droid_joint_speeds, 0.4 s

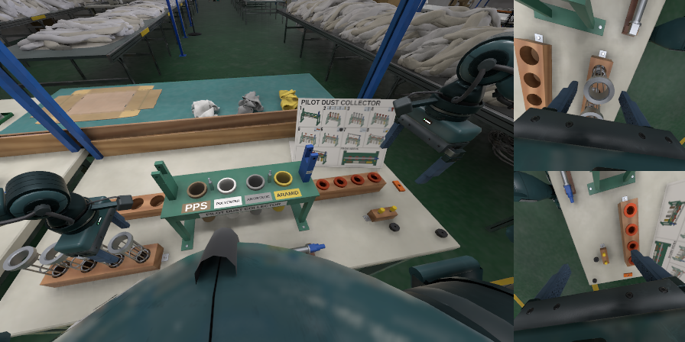R joints 89 89 -75 118 -83 102 -60, 338 -408 329, -1 0 -100, 100 0 -1, 110. L joints 104 77 -124 131 -101 73 -36, 319 307 177, 0 0 -100, -100 0 0, 75. Torso joints 432. Base. Head -10 48. Camera 107 -13 617, 66 -11 -75, -17 -99 0

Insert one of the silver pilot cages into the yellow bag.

[0.00, 0.00, 0.00, 0.00, 0.00, 0.00, 0.00, 0.00, -0.01, -0.01, 0.00, -0.01, -0.01, -0.01, 0.00, 0.56, 0.000, 0.000, 0.000, 0.000, 0.00, 0.00]
